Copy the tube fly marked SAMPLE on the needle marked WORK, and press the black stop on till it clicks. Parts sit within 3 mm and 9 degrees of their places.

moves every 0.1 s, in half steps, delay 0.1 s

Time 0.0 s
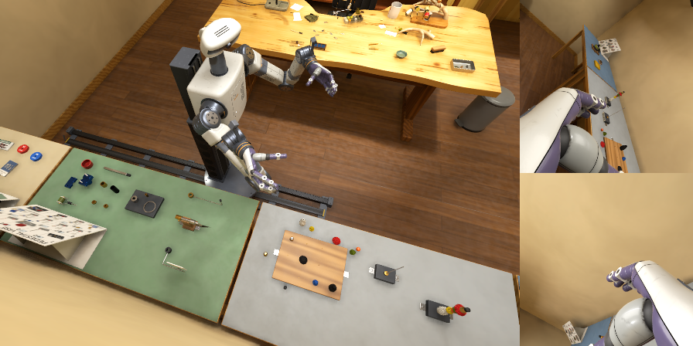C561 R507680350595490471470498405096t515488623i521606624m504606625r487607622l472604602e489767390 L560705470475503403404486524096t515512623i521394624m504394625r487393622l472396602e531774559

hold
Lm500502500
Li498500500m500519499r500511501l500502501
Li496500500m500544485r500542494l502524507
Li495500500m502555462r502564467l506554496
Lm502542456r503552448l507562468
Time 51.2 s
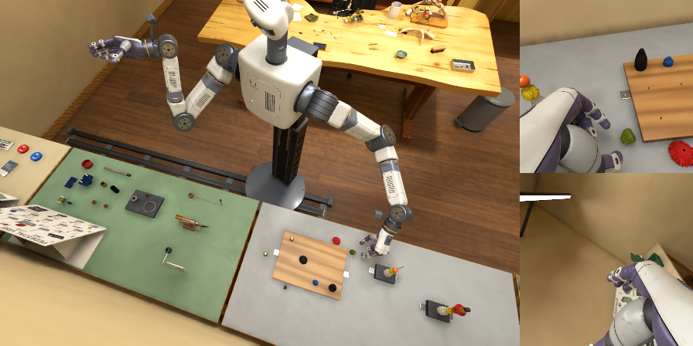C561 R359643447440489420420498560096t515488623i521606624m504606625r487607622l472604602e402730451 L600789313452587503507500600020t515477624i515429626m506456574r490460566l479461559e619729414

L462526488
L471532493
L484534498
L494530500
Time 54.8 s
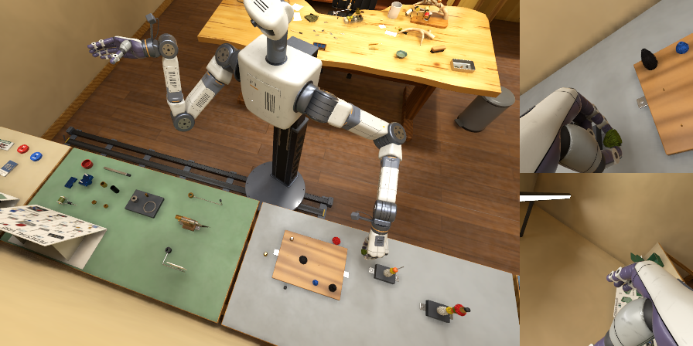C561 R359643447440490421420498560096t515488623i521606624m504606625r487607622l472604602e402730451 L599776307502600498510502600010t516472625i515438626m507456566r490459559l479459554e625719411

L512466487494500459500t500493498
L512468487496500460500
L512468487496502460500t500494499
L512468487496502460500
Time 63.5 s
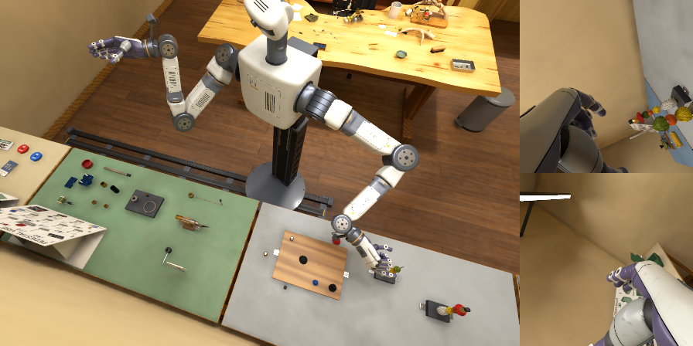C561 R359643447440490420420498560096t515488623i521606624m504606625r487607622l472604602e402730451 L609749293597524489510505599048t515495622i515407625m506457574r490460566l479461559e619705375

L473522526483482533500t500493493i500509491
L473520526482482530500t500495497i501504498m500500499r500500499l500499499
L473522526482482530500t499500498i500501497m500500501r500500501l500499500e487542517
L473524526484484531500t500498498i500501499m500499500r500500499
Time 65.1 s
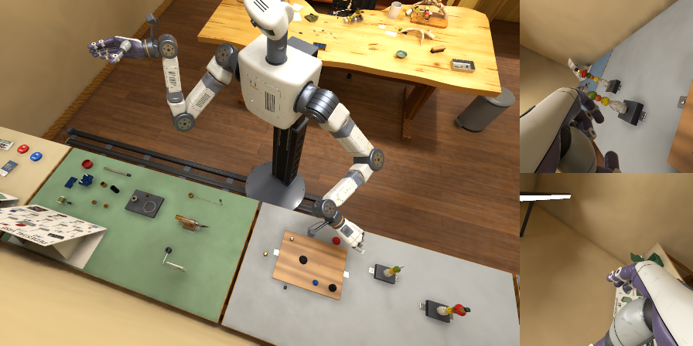C561 R359643447440490420420498560096t515488623i521606624m504606625r487607622l472604602e402730451 L586770315546589497445531577027t516482607i516424608m506457573r490460564l479461558e607740397

L476526529482484530500
L476526529482484530500e479526550
L476524529483482533500e479524550
L476526529483482533500
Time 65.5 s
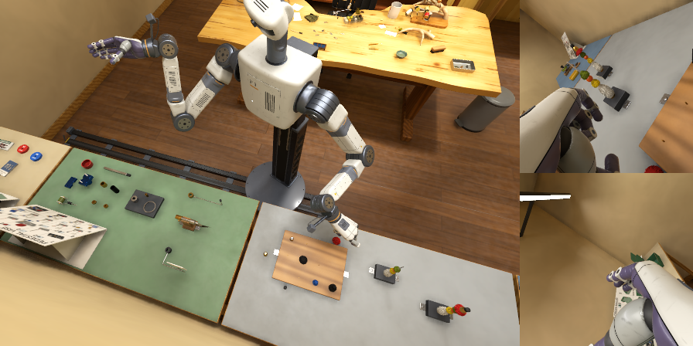C561 R359643447440490420420498560096t515488623i521606624m504606625r487607622l472604602e402730451 L580775321527596490430526566029t516484607i516422607m506457574r490460566l479461560e602746407

L476528529484482531500
L480528528484482531500
L484530523484484531500
L491534518484484531500
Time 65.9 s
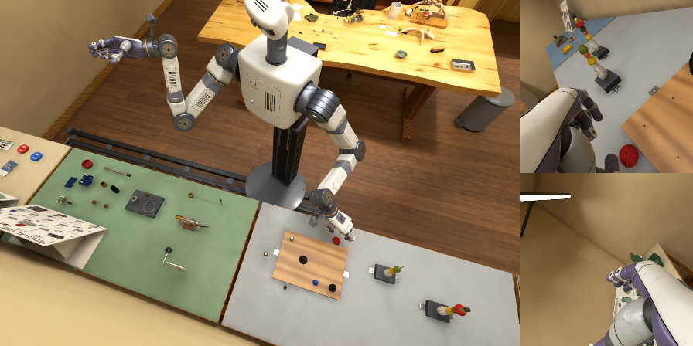C561 R359643447440490420420498560096t515488623i521606624m504606625r487607622l472604602e402730451 L574781326507598481417516554029t516484607i516422607m506457574r490460566l479461560e596751418

L499540510484484529500e483506551
L505544505485486527500
L508538500489488520500
L508526500492492514500
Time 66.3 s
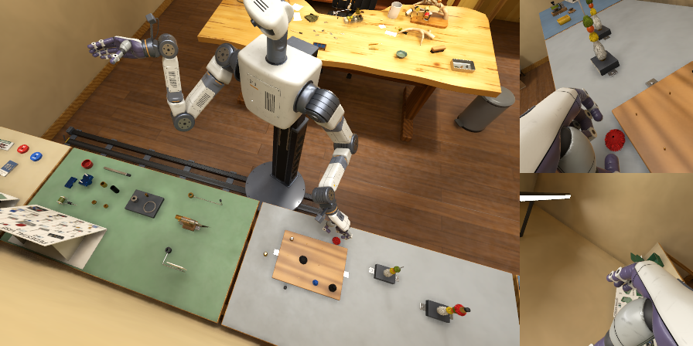C561 R359643447440490420420498560096t515488623i521606624m504606625r487607622l472604602e403730451 L573788328490595469410504543029t516484607i516422607m506457574r490460566l479461560e592753428

L505512497
hold
hold
hold
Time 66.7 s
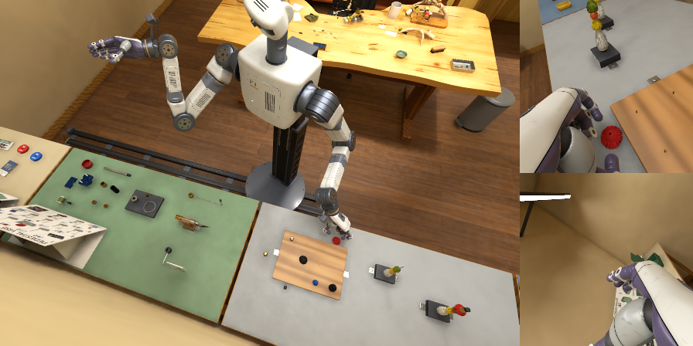C561 R359643447440490420420498560096t515488623i521606624m504606625r487607622l472604602e403730451 L574792328485593466408500540029t516484607i516422607m506457574r490460566l479461560e591753431

L507514496
L515530489
L518542486
L514544487e500502492
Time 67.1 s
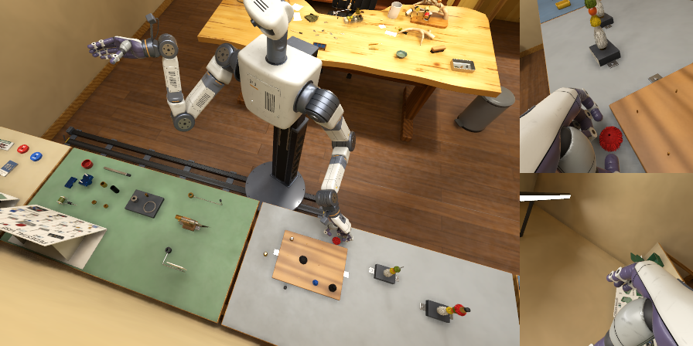C561 R359643447440490420420498560096t515488623i521606624m504606625r487607622l472604602e403730451 L576797326485593466408500540029t516484607i516422607m506457574r490460566l479461560e590753431

L508538492e500502494
L503526497e499502498
L500512500e496502499
Le498500500
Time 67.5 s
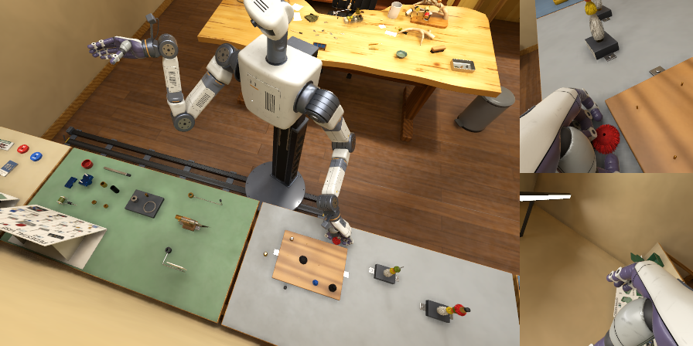C561 R359643447440490420420498560096t515488623i521606624m504606625r487607622l472604602e402730451 L577802325485593466408500540029t516484607i516422607m506457574r490460566l479461560e590754430

L500504500
Lt501495500i501505501
hold
Li501505500
Lt500497500i500505500
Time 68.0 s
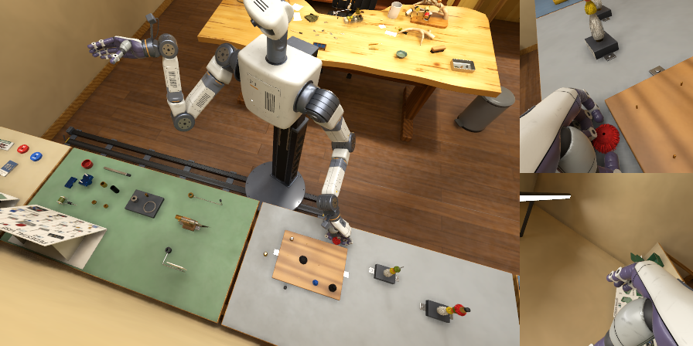C561 R359643447440489420420498560096t515488623i521606624m504606625r487607622l472604602e403730451 L577802325485593466408500540024t517480607i517426608m506457574r490460566l479461560e590754430

Li500505500
Lt500498500i500505500
Lt499501499i500501499
Lt499499499i500503499m500500498r500500498l500500498
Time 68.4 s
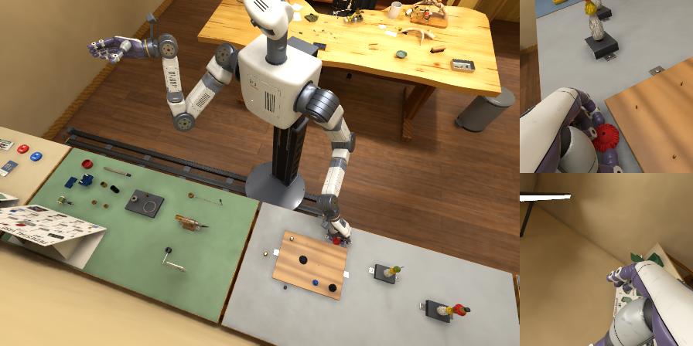C561 R359643447440490420420498560096t515488623i521606624m504606625r487607622l472604602e403730451 L577802325485593466408500540020t517479607i517430608m506457574r490460566l479461560e590754430

Lt500496499i501505498m500500497r500500497
Lt500495499m500500497l501500497
Lt500493499i501506498m500500497r500500497
Li501507498m500500497r500500497l501499498
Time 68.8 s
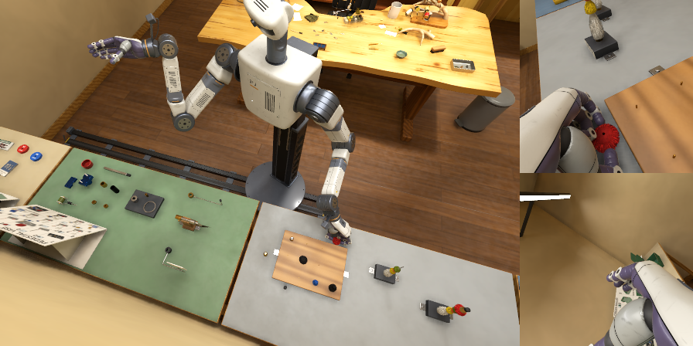C561 R358643447440490420420498560096t515488623i521606624m504606625r487607622l472604602e403730451 L577802325485593466408500540020t517478606i517431607m506457571r490460564l479461558e590754430

Lt500495499i501506499m500500497r500500497l501500498
Lt500494498i501507498m500500497r500500497l500500498
Lm500500497r500500497l500500498
Lm500500497l500500498
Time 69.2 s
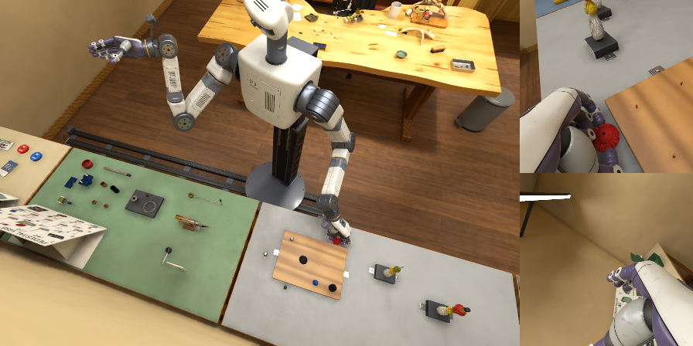C561 R358643447440489420420498560096t515488623i521606624m504606625r487607622l472604602e403730451 L577802325485593466408500540019t517478607i517430608m506457568r491460561l479460555e590754430

L500494500m500500497r500499497l500499498
L502480499
L508454494500496500500t500495498i501506498m500499498l500499498
L516430487500494500500t500497499i501504499r499499499e515494481
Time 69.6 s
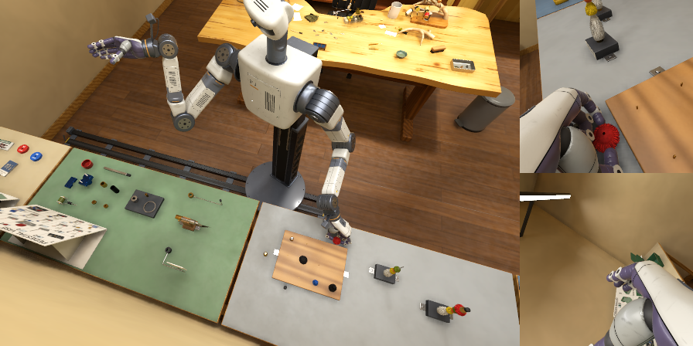C561 R359643447440490420420498560096t515488623i521606624m504606625r487607622l472604602e403730451 L577801325485593466408500540019t517478607i517430608m506457564r491459557l479459553e590754430

L529416474498490500500t500498499m500499501r499498500l500499500e519494468
L545418462500486500500m500500502r499499501l500500501e518494453
L556422452500482500500i500504499m500500503r500500502l500501502e514496439
L561426448500480500500e514494431
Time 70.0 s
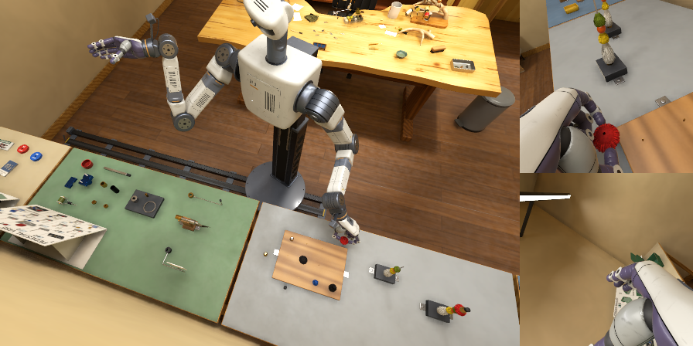C561 R358643447440489420420498560096t515488623i521606624m504606625r487607622l472604602e402730451 L583786321487593464406500534020t517478607i517430608m506456564r490458557l478458552e593753424

L565428447500480500500e514490429
L565428447500482500500e515486427
L565428447500482498500e513482425
L565428447500480498500e514476423
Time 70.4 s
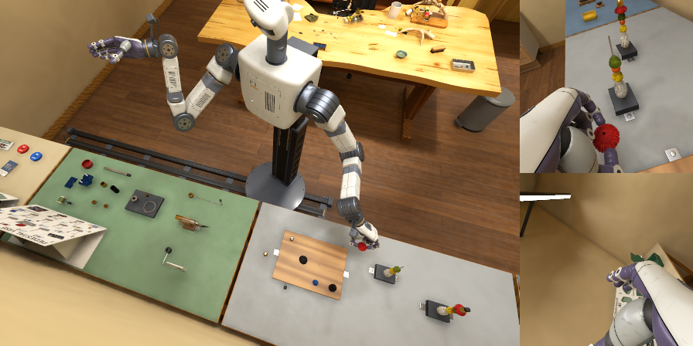C561 R359643447440490420420498560096t515488623i521606624m504606625r487607622l472604602e402730451 L596771310492593463402500521020t517478607i517430608m506456566r490459559l478460553e596751411

L565428447500480500500e514470423
L566430445500480500500e516466423
L568444445500482500500e514466429
L567468447500484500500e510468438
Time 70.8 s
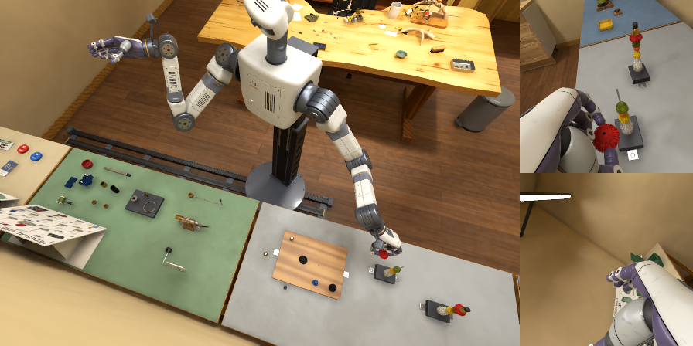C561 R359643447440490420420498560096t515488623i521606624m504606625r487607622l472604602e403730451 L609757299497593462400500508020t517478607i517430608m506456566r490459559l478460553e599745395

L560488453500486498500e506474454
L544502464500490498500t500497499e502482469
L524508479i501505498m500500499e500490485
L510506492498498500500r500499499l501499499e501498496
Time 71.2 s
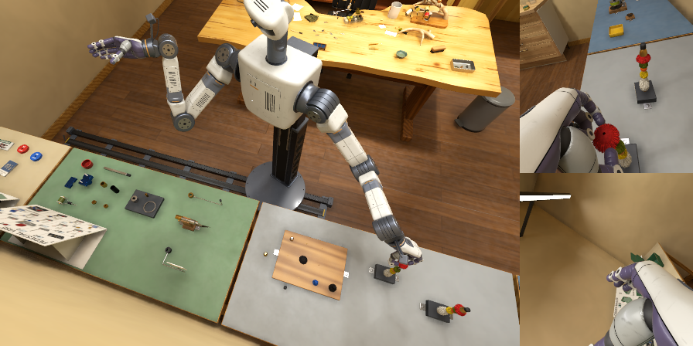C561 R359643447440490420420498560096t515488623i521606624m504606625r487607622l472604602e402730451 L621753290500593463400500498020t517478607i517430608m506456566r490459559l478460553e601740385

L502502499t500498499i501504499r500499500l501499500
Lm500500501
Lr500500501l500500501
hold
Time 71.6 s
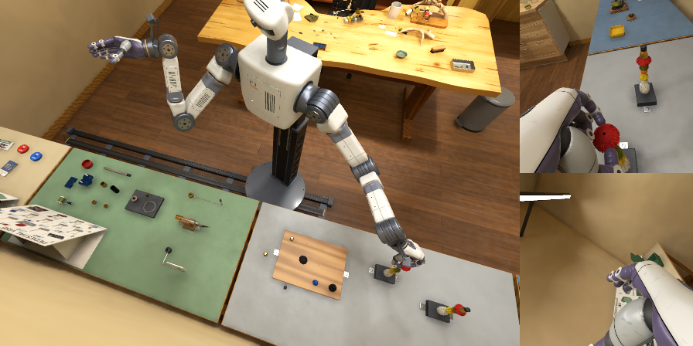C561 R359643447440490420420498560096t515488623i521606624m504606625r487607622l472604602e402730451 L623754289501593462400500497020t517478607i517430608m506456566r490458558l479459553e601739384

L498506500
L498510500
L498512500
L500512500
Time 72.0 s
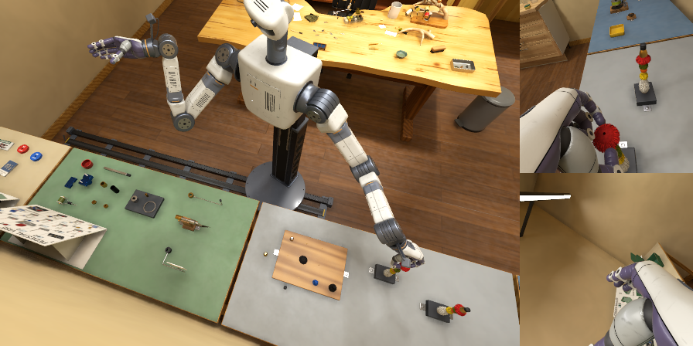C561 R359643447440490420420498560096t515488623i521606624m504606625r487607622l472604602e402730451 L623755289501593462400500497020t517478607i517430608m506456567r490458559l478459554e601740384

hold
hold
hold
L500512500
L500526500
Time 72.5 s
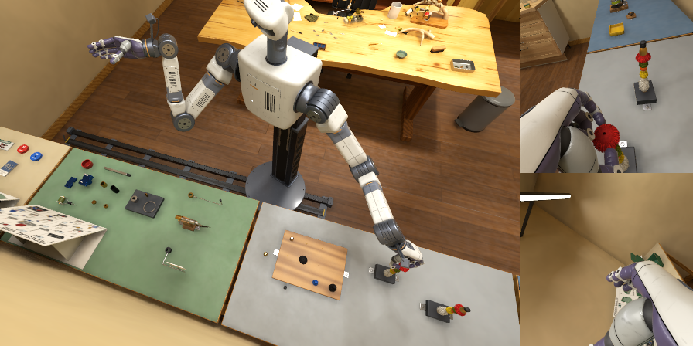C561 R359643447440490420420498560096t515488623i521606624m504606625r487607622l472604602e402730451 L623756289501593462400500497020t517478607i517430608m506456567r490458559l478459554e600740385

L500540500
L500542500
L500536500
L500522500i500503499
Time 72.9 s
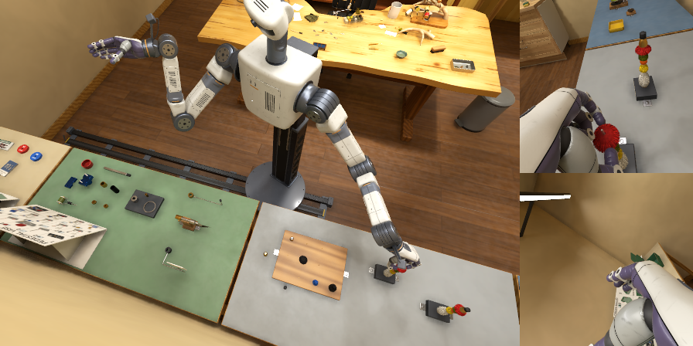C561 R359643447440490420420498560096t515488623i521606624m504606625r487607622l472604602e402730451 L623763289501593463400500497020t517478607i517430608m506456567r490458559l478459554e599742387

L500512500t500499500i500501500
Lt500501500i500499500
Lt500504500i500497500
Lt498506501i500495500
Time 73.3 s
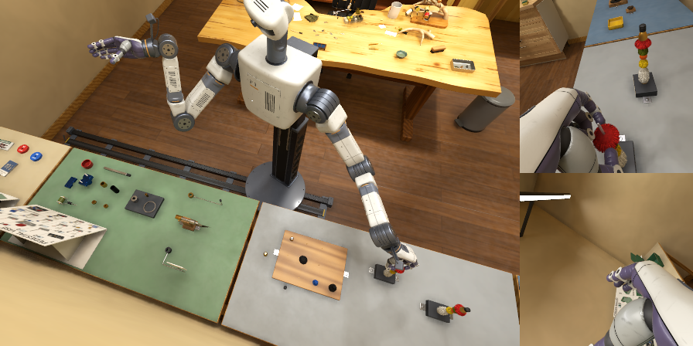C561 R359643447440490420420498560096t515488623i521606624m504606625r487607622l472604602e402730451 L623766289501593462400500497020t517478607i517429608m506456567r490458559l478459554e598743387

Lt499507501i499492499m500501503r500501503l500500502
Lt499503500i499495499m500501505r500502503
Lm500500506r500502504
Lr500501503l500500502
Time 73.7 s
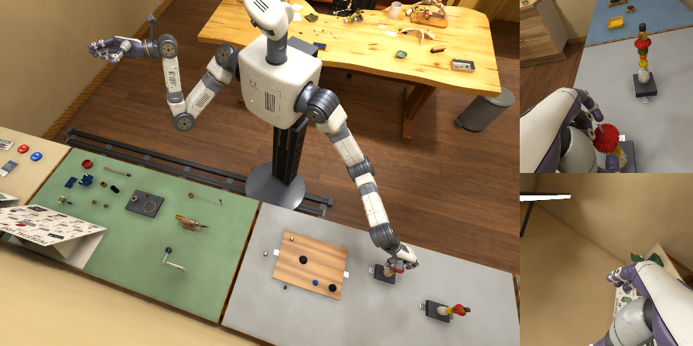C561 R359643447440490420420498560096t515488623i521606624m504606625r487607622l472604602e402730451 L623766289501593462400500497030t516485608i516422608m506457569r490459561l478459555e598743387

Lm500500503
Lr500500502
Lr500500502l500500501
Ll501502502
Ll501502502
L498498510l500501501
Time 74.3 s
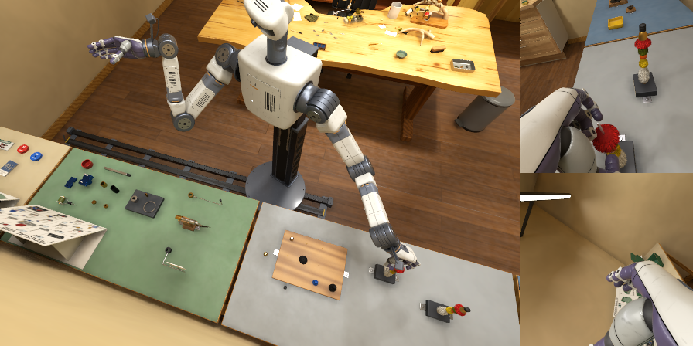C561 R359643447440490420420498560096t515488623i521606624m504606625r487607622l472604602e402730451 L623766289501593462400500497030t516484607i516422607m506457574r490460566l478460558e598743387

L497494526l500500501
L486494548500502500500e509510544
L466494568500504500500e507518562
L437500568500506500500t500496499i500505500e495524559
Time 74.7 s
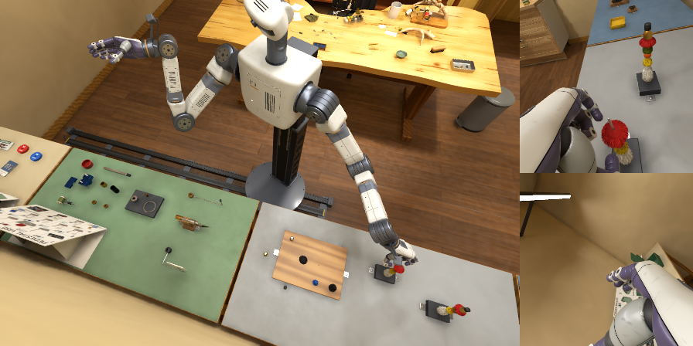C561 R359643447440490420420498560096t515488623i521606624m504606625r487607622l472604602e402730451 L621765294501593462400500498030t516484607i516422607m506457574r490460566l478461560e599744392

L410506551500508500500e481526541
L391512530500510500500t501495499i501505500e472524520
L382518517502512500500t501496500i501505500e467522506
L381520513502512500500e466522497
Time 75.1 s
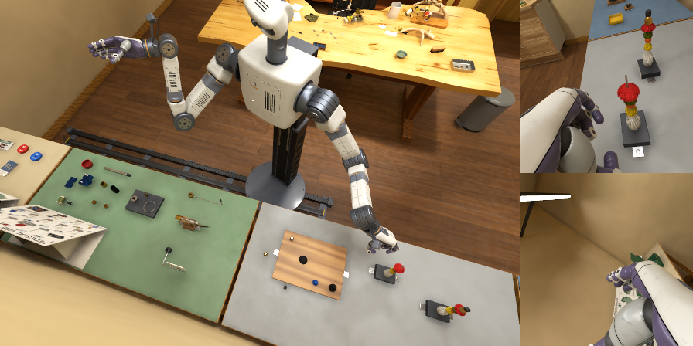C561 R359643447440489421420498560096t515488623i521606624m504606625r487607622l472604602e402730451 L605766304499592462400500503024t516480606i516427607m506457574r490460566l478461560e596749401

L383520513500512500500t500498500i500503500e462520494
L383518513500510502500t500498500e461520492
L384518511500510502500
L384518511502510500500t500500499i500502500
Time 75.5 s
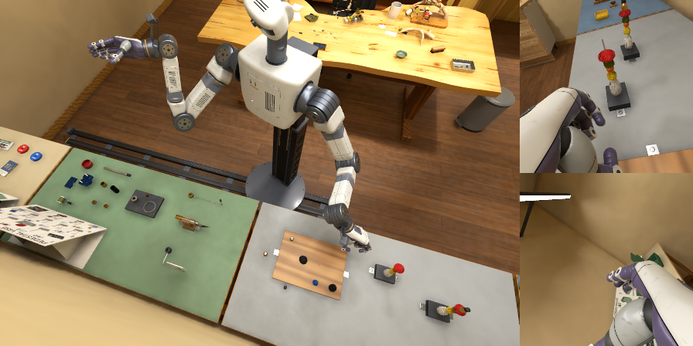C561 R359643447440490421420498560096t515488623i521606624m504606625r487607622l472604602e402730451 L581770307496593462401501511018t517477606i517431607m506457574r490460566l478461560e589753400

L383520513502512500500t500498499i500504499m500500498r500499498l500500498
L384518511500512500500t500499500i500501500m500499500r500499500l501500500e448516485
L385518512500510502500i500499501m500500501e448514485
L384518511500510502500i500498501r500500501l500500501e442514483
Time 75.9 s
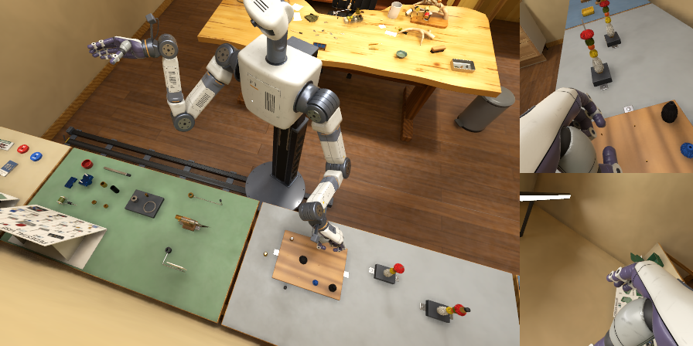C561 R358643447440490421420498560096t515488623i521606624m504606625r487607622l472604602e402730451 L558773309494593463402501518015t517475606i517433607m506456573r490459565l479461559e579757397

L383518513502510500500e438514486
L383518513500512500500e433512487
L385518514500512500500e425512495
L385518514500510502500e419512500
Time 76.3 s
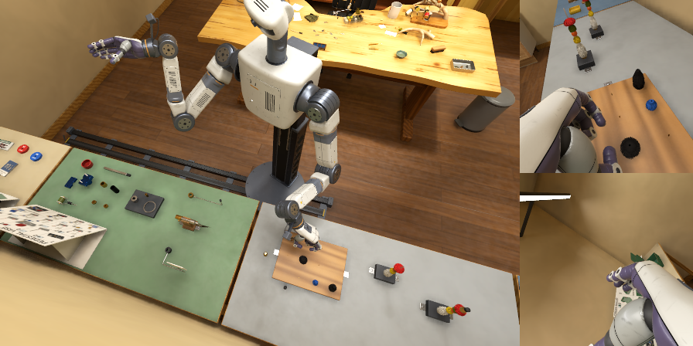C561 R359643447440490421420498560096t515488623i521606624m504606625r487607622l472604602e403730451 L534777311491593464403501525016t517475606i517431608m506457575r490459566l478461560e566760394

L383518513500510502500e420506496
L384518511500510500500
L385518512500512500500
L394526510500512500500
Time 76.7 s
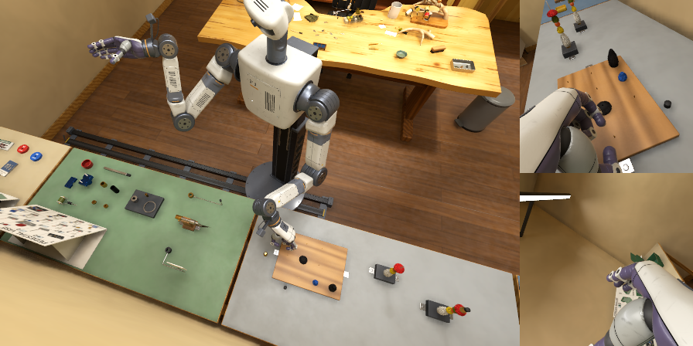C561 R359643447440490421420498560096t515488623i521606624m504606625r487607622l472604602e403730451 L508781314488593464405501532016t517475606i517431608m506457575r490459566l478461560e546761392

L410540506500512500500
L440546499501510502500
L477544494
L500532494
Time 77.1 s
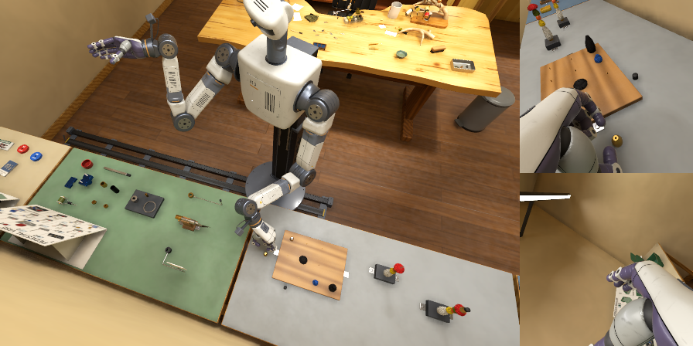C561 R358643447440490421420498560096t515488623i521606624m504606625r487607622l472604602e403730451 L492788315486593465408501539016t517475606i517431608m506457575r490459566l478461560e539761392

L505516497500502500500
hold
hold
L500500500
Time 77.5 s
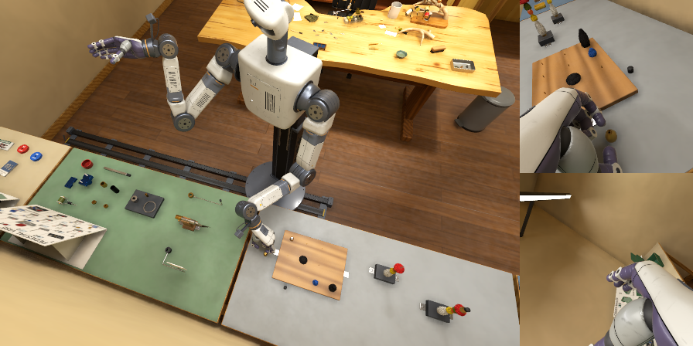C561 R359643447440490420420498560096t515488623i521606624m504606625r487607622l472604602e403730451 L492792314485593466408500540016t517475606i517431608m506457575r490459566l478461560e539761393

L502502499
L510514494e512500495
L519528490
L520542487
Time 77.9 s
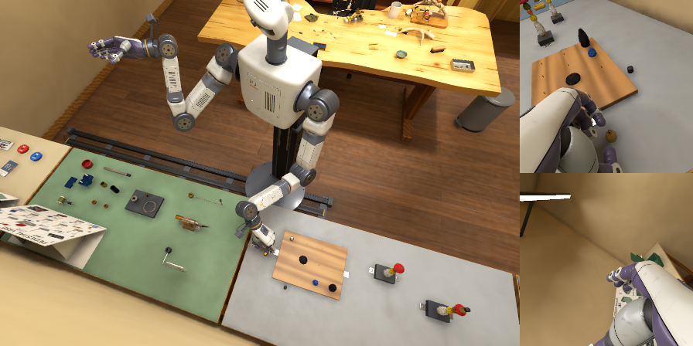C561 R358643447440490420420498560096t515488623i521606624m504606625r487607622l472604602e403730451 L493793314485593466408500540016t517475606i517431608m506457575r490459566l478461560e540761393

L516544487
L506538491
L503526497
L500512500
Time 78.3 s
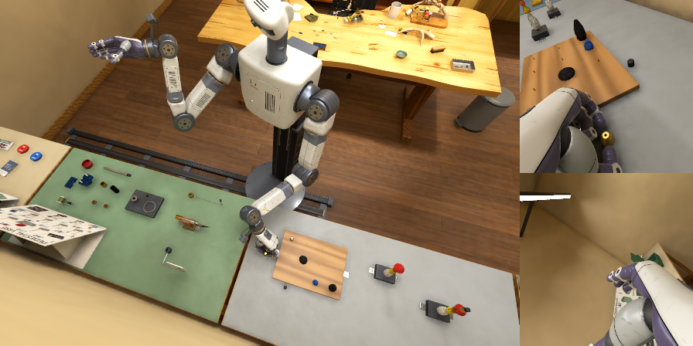C561 R359643447440490420420498560096t515488623i521606624m504606625r487607622l472604602e403730451 L496801311485593466408500540016t517475606i517431608m506457575r490459566l478461560e542761393

hold
hold
L500502500t501495500i501505500
Li500505500
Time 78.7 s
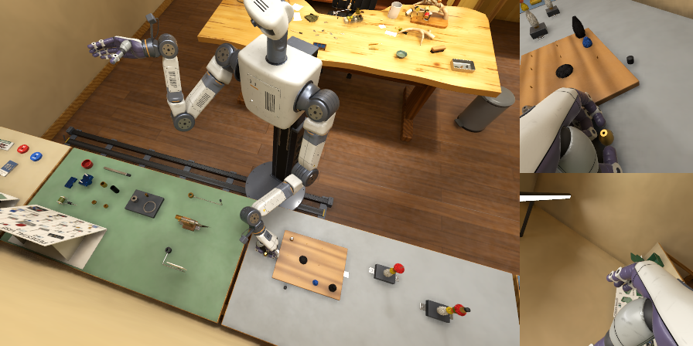C561 R359643447440489420420498560096t515488623i521606624m504606625r487607622l472604602e403730451 L496802311485593466408500540016t517475606i517432608m506457575r490459566l478461560e542761393

Li500505500
Li500505500
Lt500498500i501505500
Li501505500
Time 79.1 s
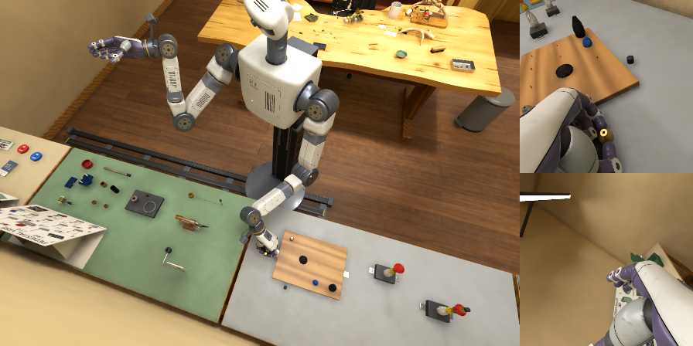C561 R359643447440490420420498560096t515488623i521606624m504606625r487607622l472604602e403730451 L496802311485593466408500540008t518470606i518439608m506457575r490459566l478461560e542761393

Lt499501500i500501500
Lt500499499i500502498m500500498r500500499l501500499
Lt500497499i500503498m500500497r500500497l501500497
Lt501496499i501504498m500500497
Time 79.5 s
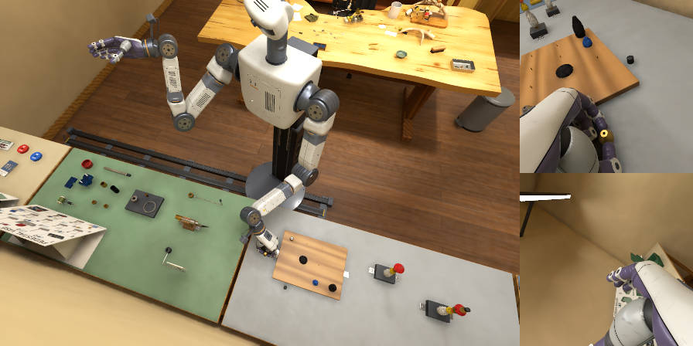C561 R359643447440490420420498560096t515488623i521606624m504606625r487607622l472604602e403730451 L496803311485593466408500540007t518470606i518440608m506457574r490459565l479461559e542761393

Lm500500497r500500497
Lt500499499i501503499m500500497r500500497l500500498
Li500503499m500500497l500500498
Lm500500497
Lr499499499l500499499
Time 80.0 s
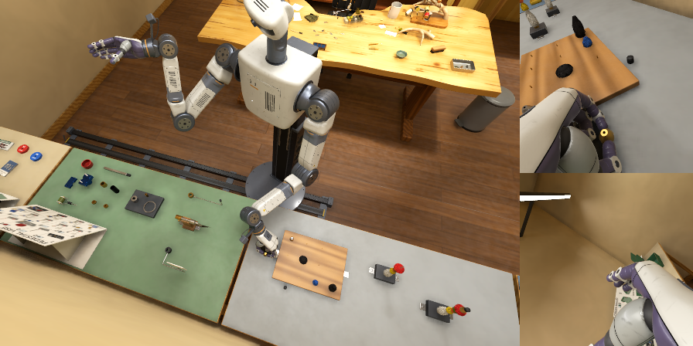C561 R359643447440490420420498560096t515488623i521606624m504606625r487607622l472604602e403730451 L496803311485593466408500540006t518469606i518440608m506456568r490460561l479460555e542761393

L500498500
L500484500
L504466499
L524442496
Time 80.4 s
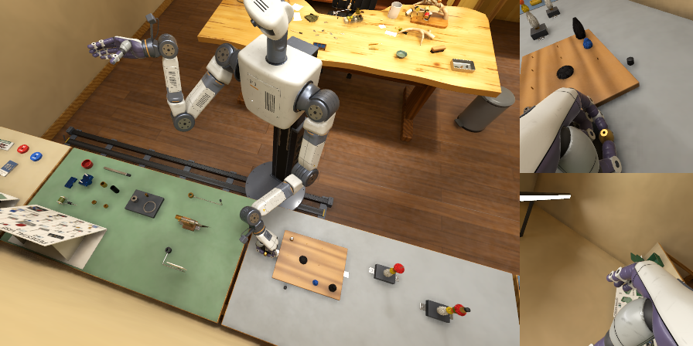C561 R359643447440490420420498560096t515488623i521606624m504606625r487607622l472604602e403730451 L496801311485593466408500540006t518469606i518439608m506457567r490459560l478459555e542761393

L546430491500502500500e540498488
L574434486500504500500
L594446481500506500500
L604458481500506500500
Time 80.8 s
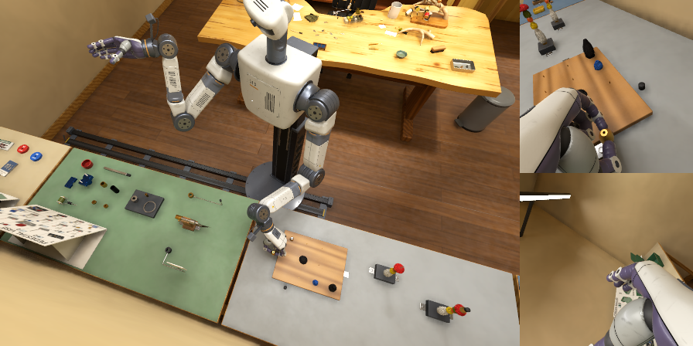C561 R358643447440490420420498560096t515488623i521606624m504606625r487607622l472604602e403730451 L507788309484593466409500542006t518469606i518439608m506457567r490459560l478459555e549761391

L606460480500506500500e589492500
L606462480500506500500e589486500
L608462480500506500500e586482502
L608464480500506500500e583480507
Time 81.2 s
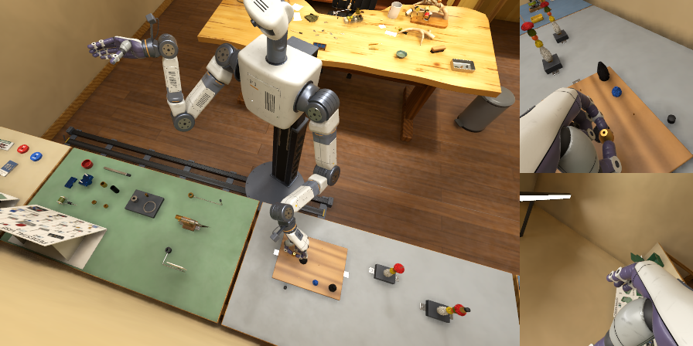C561 R359643447440490420420498560096t515488623i521606624m504606625r487607622l472604602e403730451 L528780306483593467411500546006t518469606i518439608m506457567r490459560l478459555e566759392

L606462480500506500500e579476508
L606462480500506498500e574474509
L606462480499506498500e574470511
L606464480e569470514
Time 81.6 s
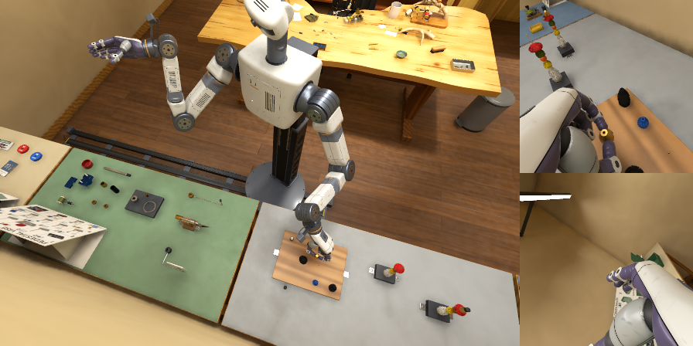C561 R359643447440490420420498560096t515488623i521606624m504606625r487607622l472604602e403730451 L550772302481593468413500550006t518469606i518439608m506457567r490459560l478459555e582755393

L608462480500504500500
L606462480500506500500
L606462480500506500500
L606462480500506500500e550468513
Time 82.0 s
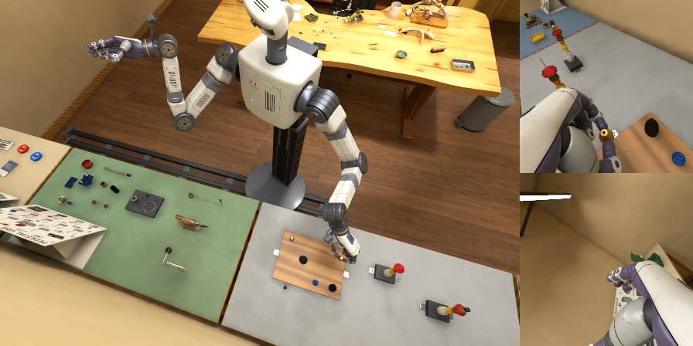C561 R359643447440490420420498560096t515488623i521606624m504606625r487607622l472604602e403730451 L571765298480593468415500553006t518469606i518439608m506457567r490459560l478459555e595749396

L606462482500506500500e548466512
L606462480e543468509
L608462480500504500500
L608464480500506500500
